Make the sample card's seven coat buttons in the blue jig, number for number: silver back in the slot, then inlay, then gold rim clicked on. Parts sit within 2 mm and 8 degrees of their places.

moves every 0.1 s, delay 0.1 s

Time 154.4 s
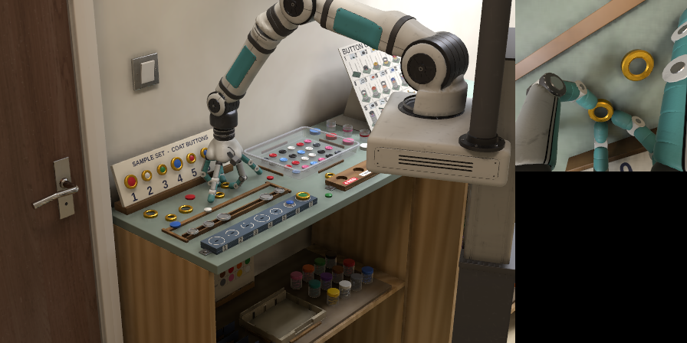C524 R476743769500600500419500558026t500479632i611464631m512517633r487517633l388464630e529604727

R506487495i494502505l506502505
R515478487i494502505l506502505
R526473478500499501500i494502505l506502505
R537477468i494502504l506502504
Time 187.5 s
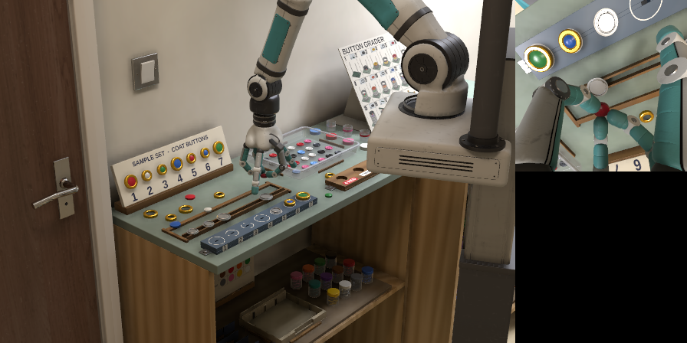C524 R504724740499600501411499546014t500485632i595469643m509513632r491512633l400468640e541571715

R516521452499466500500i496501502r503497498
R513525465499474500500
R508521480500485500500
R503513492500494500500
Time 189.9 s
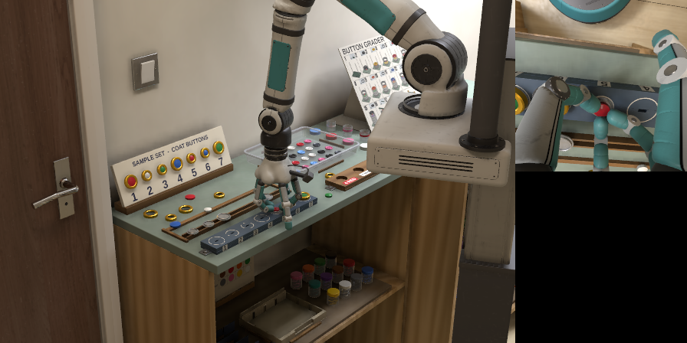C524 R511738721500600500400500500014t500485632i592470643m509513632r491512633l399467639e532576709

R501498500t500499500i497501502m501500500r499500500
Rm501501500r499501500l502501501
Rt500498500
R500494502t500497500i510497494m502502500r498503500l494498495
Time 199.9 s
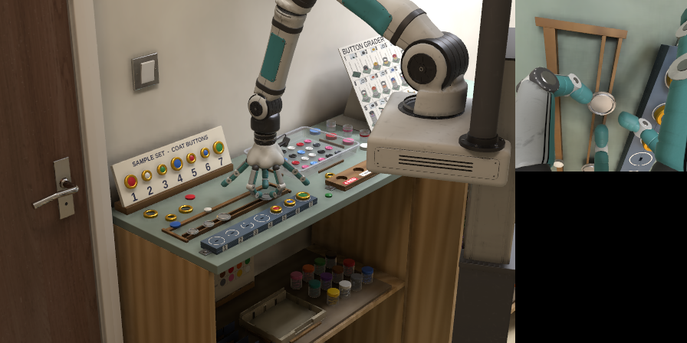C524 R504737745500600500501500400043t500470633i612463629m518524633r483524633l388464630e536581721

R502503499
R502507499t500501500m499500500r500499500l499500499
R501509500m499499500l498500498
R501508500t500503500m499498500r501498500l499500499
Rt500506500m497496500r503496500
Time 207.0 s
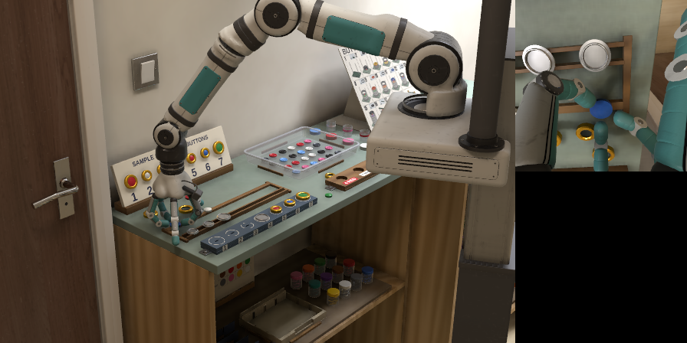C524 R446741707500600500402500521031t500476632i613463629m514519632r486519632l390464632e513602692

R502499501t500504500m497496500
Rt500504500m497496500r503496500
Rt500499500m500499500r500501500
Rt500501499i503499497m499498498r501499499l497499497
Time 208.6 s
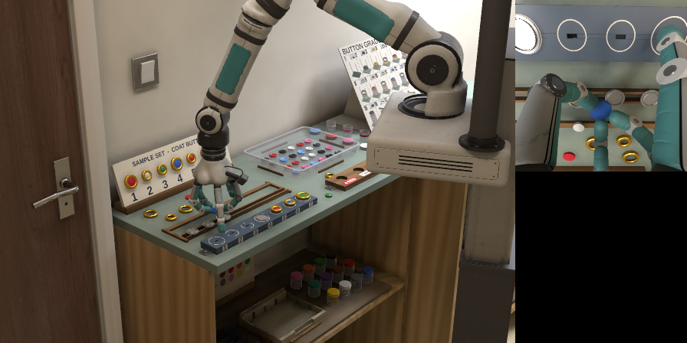C524 R475733709499600500400499510022t500480632i596469642m510515632r489515632l402468641e523580695

R556502504500494500500t500503498m499498499l502501501
R542504503500495500500
R524506502
R510508501500499499500
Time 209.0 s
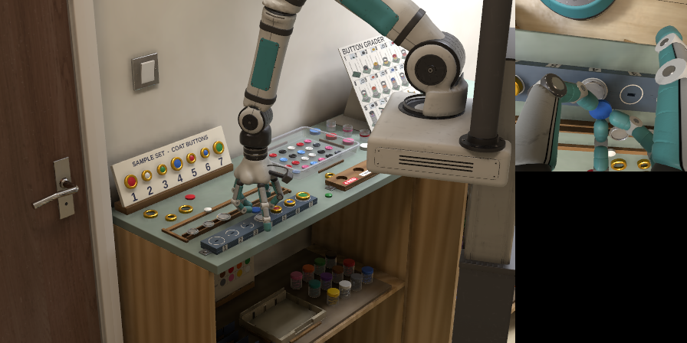C524 R497733710499600500400499501022t500480632i595469642m510515632r489515632l406469643e529574699

R503508500
R501506500
R501504500
R501503501
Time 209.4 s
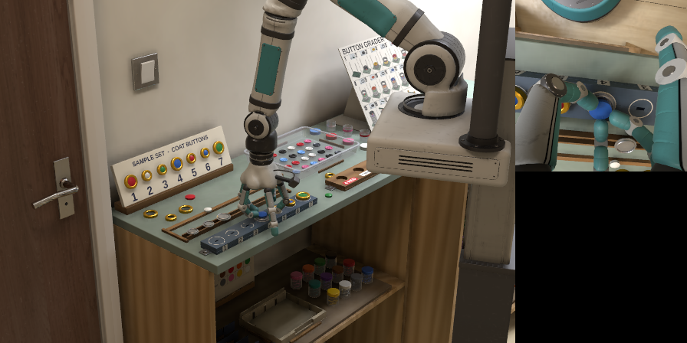C524 R501737710500600500400500499022t500480632i595469643m510515632r489515632l406470643e528576700

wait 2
R501499500
hold
Rr501498499
R501499500t500501500m500499500r500499500
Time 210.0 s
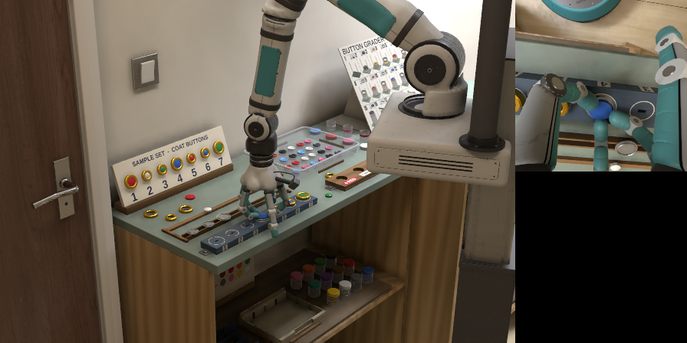C524 R501738710500600500400500500022t500480632i595469643m510515632r489515632l406470643e527577701

R501498500t500499500m500501500r500501500
hold
R501498500t500498500m501501500r499501500
R499495501500501500500t500497500i508497495m503503500r498502500l492497495
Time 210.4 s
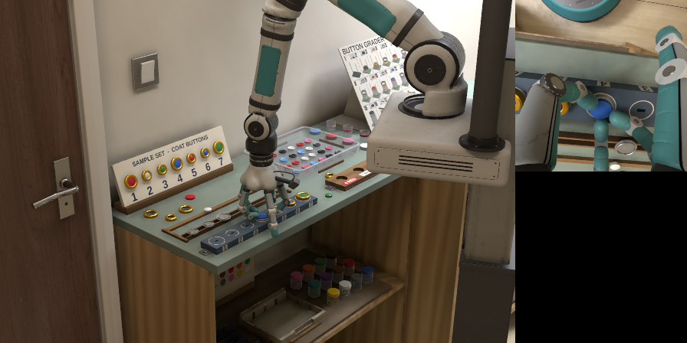C524 R501738710500600500400500500023t500480632i595469643m510516632r489516632l406470643e527577700

R495490503500504500500t500499500i512496492m502502500l488496492
R483491508500513500500t500496500i513496490m503504500r497504500l487496491
R468494514500524500500t500493500i509497492m505506500r496506500l490497492
R453498520499534500500t500493500i506498494m505506500r496506500l492497494
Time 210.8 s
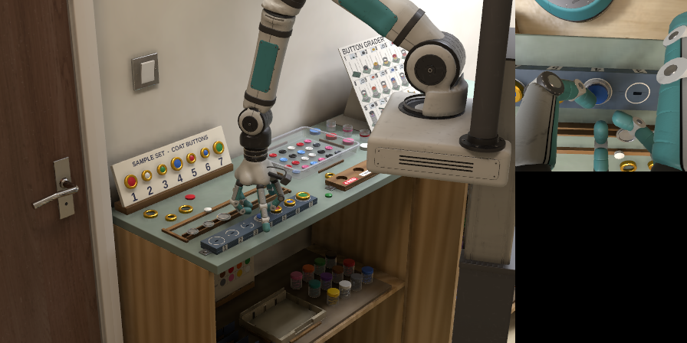C524 R498735712500600501400500508029t500477632i606466635m513518632r487518632l396466636e528576700

R443499525500541501500i507498494m503504500
R440499527500544501500l497499497
R440499526500544500500i504499496
R444499524500542500500i503499497
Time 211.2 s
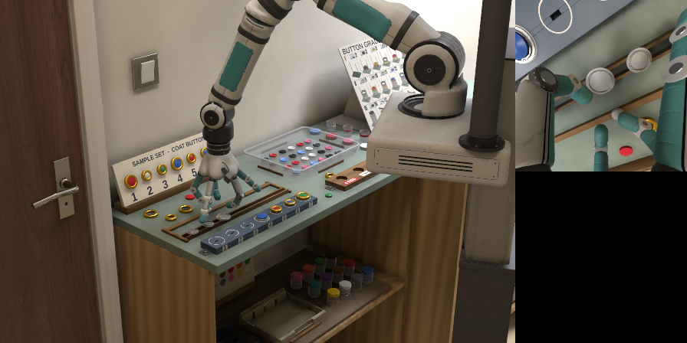C524 R475735722500600500421500561043t500470632i611464631m517524632r483524632l388464630e524584703

R450499521500537501500
R464503516500526501500
R479508510500516501500
R492510504
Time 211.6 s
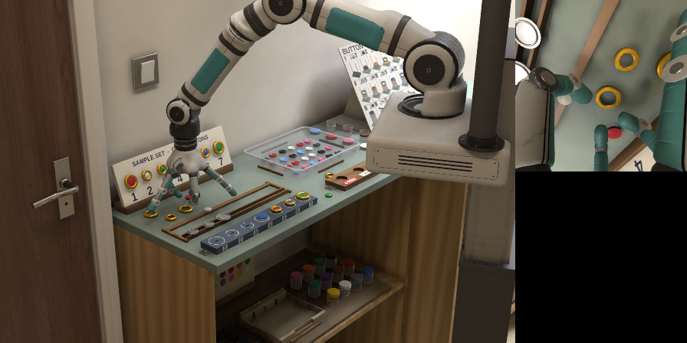C524 R452736731501600499465501594043t500470632i611464631m517524632r483524632l388464629e518598705

R499509501501502501500
R501505500
hold
hold
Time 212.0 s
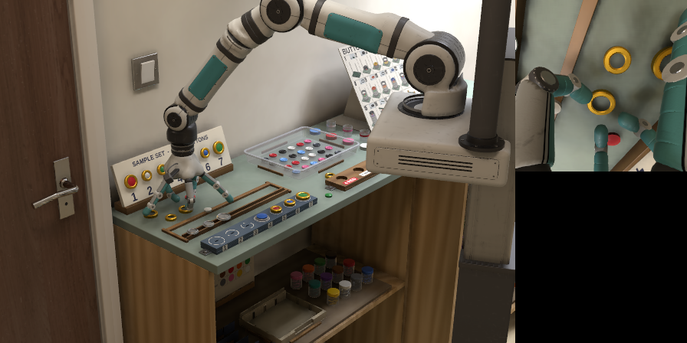C524 R451739732500600500469500595043t500470632i612464630m517524632r483524632l388464629e517603706

hold
R501503500
R501508500t500502500i501499499m499499500r501499500
R501509500t500503499i501500499m499499499l500500501
R501507501t500502500m499499500
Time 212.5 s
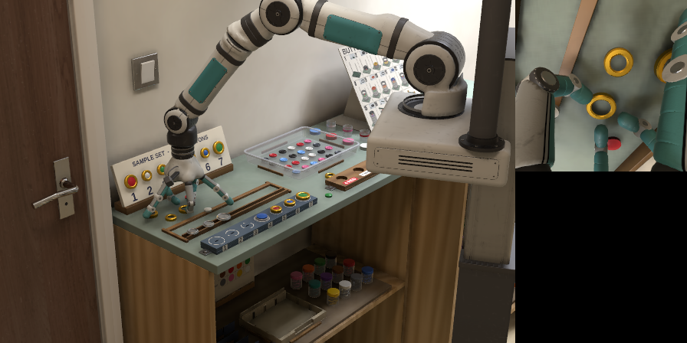C524 R451742732500600500469500595042t500471632i612464630m517523632r483524632l387464629e516604706

Rt500504500i501500499m498497500r502497500
Rt500504501m498497501r503496501
R501499500t500504500m497496500r503496500
Rt500504500m497496500r503496500
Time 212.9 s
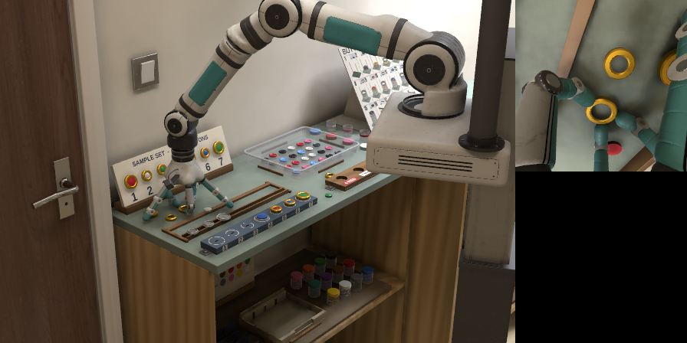C524 R451743732500600500469500595034t500476633i613464629m515521633r485521633l388464630e516606706

Rt500500499m499499499r501499499
Rt500502498i497501503m499498498r502497498l502500501
Ri494502505m498498497r502497497l505502504
R501499500t500504498r502497498l506502505
R503493499500498500500i494502505m498498499l506502505
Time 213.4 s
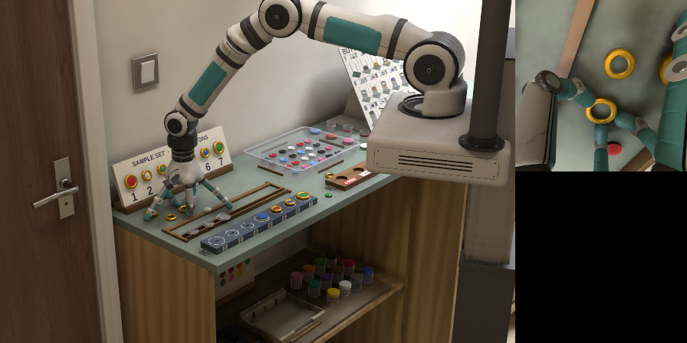C524 R451743732500600500469500595033t500476632i609465633m515520632r486520633l391465632e516606706

R507487497500494500500i494502505l506502505
R519478493500484501500i494502505l506502504
R534473487500472500500i494502504l506502504
R549477481500460500500i497501502l506502504
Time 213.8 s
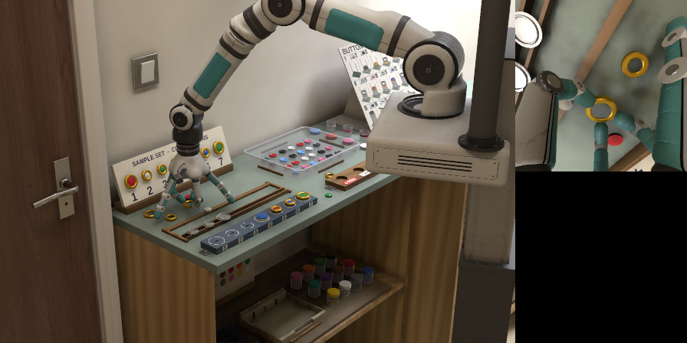C524 R456737729499600500453499588032t500476632i602467638m514520632r486520633l399467638e518599705

R559487476500451500500i498500501l507502504
R563495474500447499500i497501502
R562499474500446499500
R559500476500449499500
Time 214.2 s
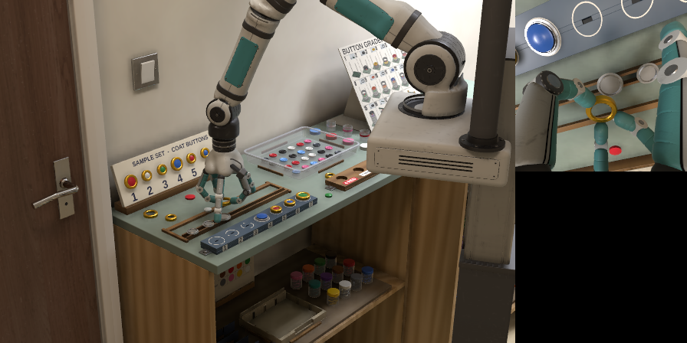C524 R481732719499600501406499535032t500476632i598468641m514520632r486520633l405469642e525581702

R553500479500455499500
R538501485500468499500
R522504491499481499500
R510507497499491499500
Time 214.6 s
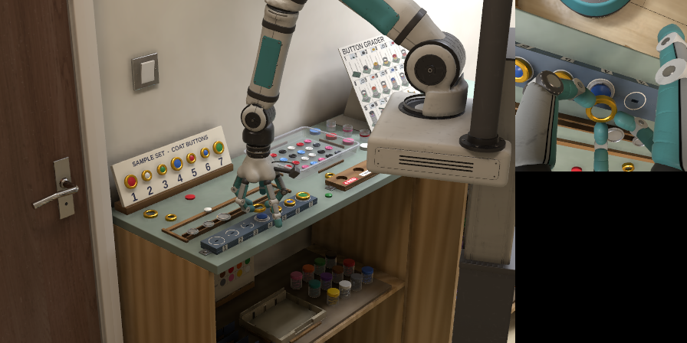C524 R500732711499600500402499478032t500476632i597469642m514520632r486520633l406469642e530573699

R504508500
R501505501
R501501500
hold
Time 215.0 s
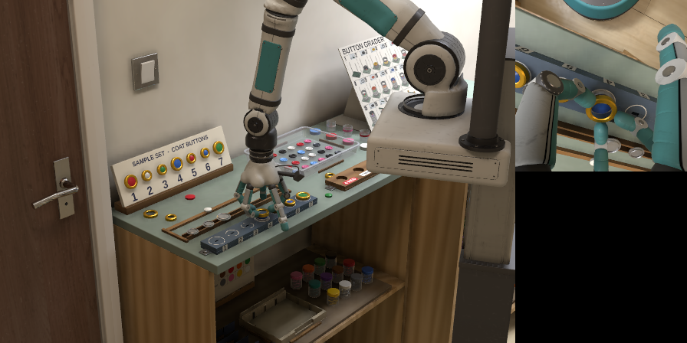C524 R501735710500600500404500473032t500476632i597469642m514520632r486520633l406469642e529575700

hold
hold
R501501501
R501502502
R501503502
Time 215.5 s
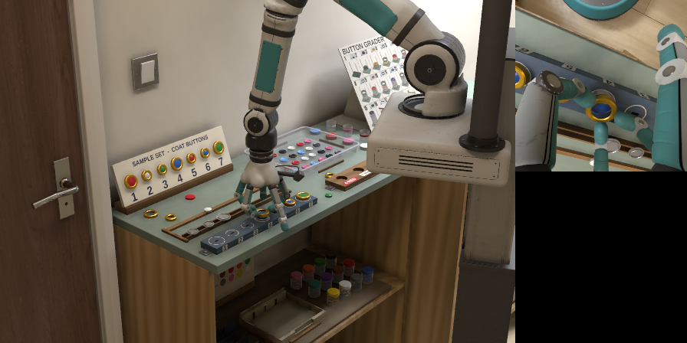C524 R502736710500600500404500474032t500476632i597469642m514520632r486520633l406469642e529575700

R501503501
R501504500
R501503500
hold
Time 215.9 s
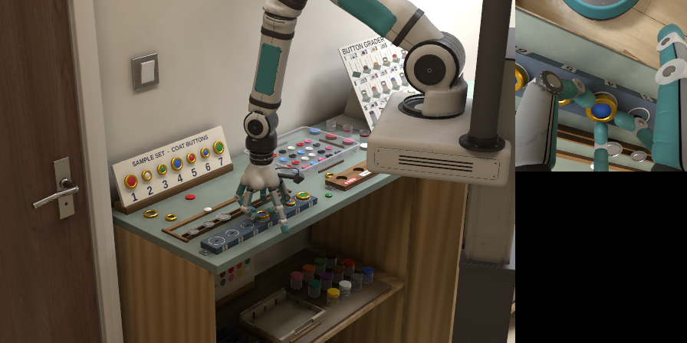C524 R502737711500600500404500474032t500476632i597469642m514520632r486520633l406469642e528577701

hold
R501503500t500508495i501499499m496493496r505494496l498499499
R501505500t500516489m492487491r509488491l497499499
R501508500t500518487m491486490r510487490l499500500
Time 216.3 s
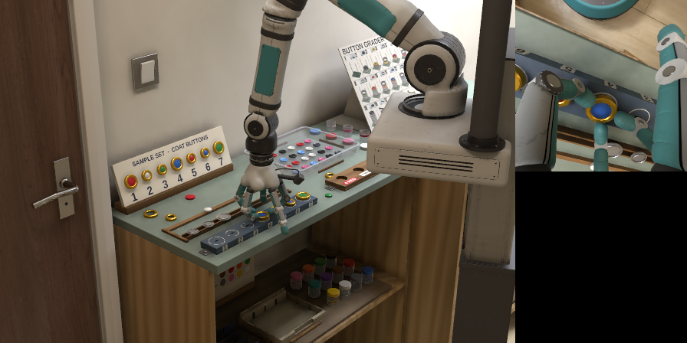C524 R501738711500600500404500474032t500476632i597469642m514520632r486519632l406469642e528577701

R501511500i499501500r510486490l501501501
R502513500500500500500i498501501m489486489r511485489
R502514500t500519487i497501502m489485489r511485489l502501501
Ri497501502
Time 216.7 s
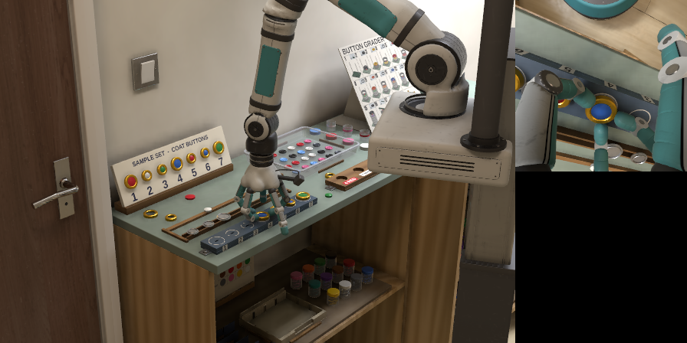C524 R501738711500600500404500474033t500476631i597469641m515520631r486519631l404469642e527578701

R502513500
Rt500520487m488484489r512484489l502500501
hold
Rt500521486i498501501m488484488r512483488l503501501
hold
R501512500t500517490m490487491r510487491
R501505500t500506497i501500500m496495498r504495498l499499500
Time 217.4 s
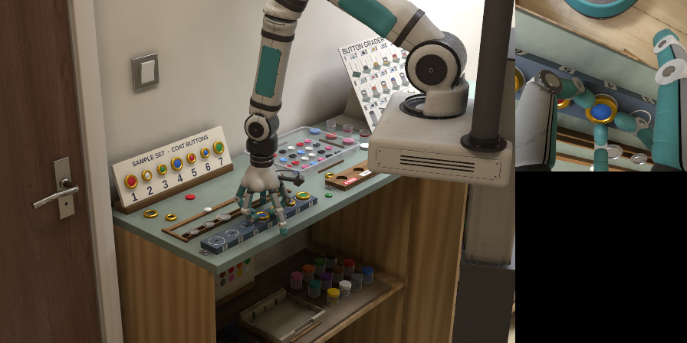C524 R501738711499600500404499474033t500476631i592470644m515520630r486520631l409471644e527578701

R502499500t500499500i501499499m500500501r500500501l498499499
R502498500m500501500r500501500
Rm501501500r499501500
Rt500498500m501502500r499502500
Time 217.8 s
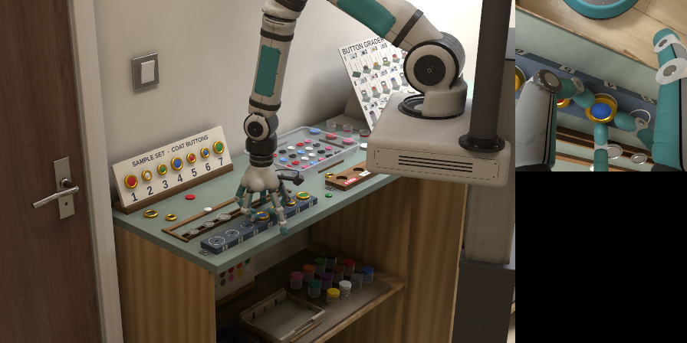C524 R501738711500600500404500474033t500475631i593470643m515520631r486519631l408470644e528577701

R501498500t500497500i506498497m502502500r498503500l494498497
R499494500500498500500t500497501i511497493m502503501r498503501l487496492
R496489499500495500500i513496491r498503501l485495490
R485490495500485500500t500498501i512496491m501502501l488496491
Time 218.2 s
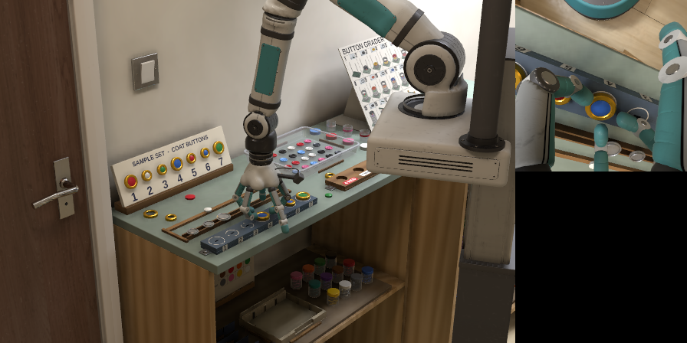C524 R501737711500600500404500473039t500472631i598468640m516522631r484522631l402468640e528576701

R473493490500474501500t500502501i511497492m499500501r501499501l491497492
R460497485500463500500t500502500m499499500r501499500
R452498483500454500500t500510495i499500501m495493496r505493496l500501500
R448499482500450500500t500502500i501500499m499498500r501498500l498500499
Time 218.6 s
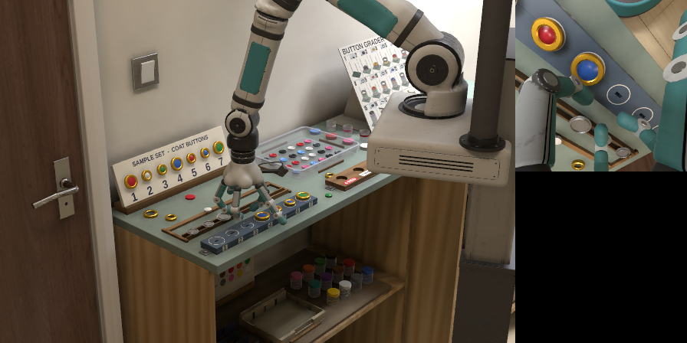C524 R487734706500600500426500433039t500473632i612464630m516523632r484522632l389464630e526577696

R448499481500451501500t500505498i500500499m497496498r503495498l501500501
R452499482500454501500t500497503i502499497m501501502r499502502l499499499
R458500485500458501500t500497502i503499497
R470501490500470500500
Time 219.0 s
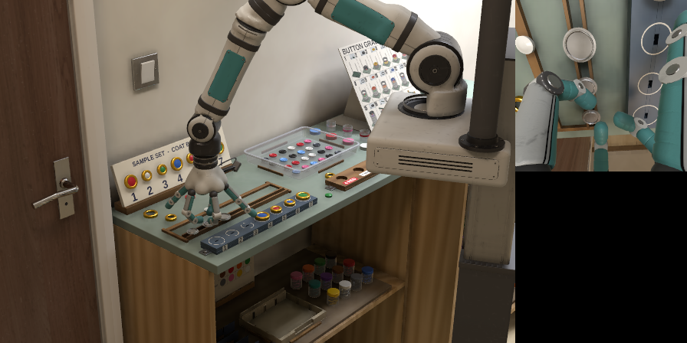C524 R465734698500600500487500401031t500477631i609465633m514519631r486519631l389464630e520584689

R483503494500483500500i504499496m501501501l499500499
R494506498499492501500i504499496
R499508500
Ri502499498
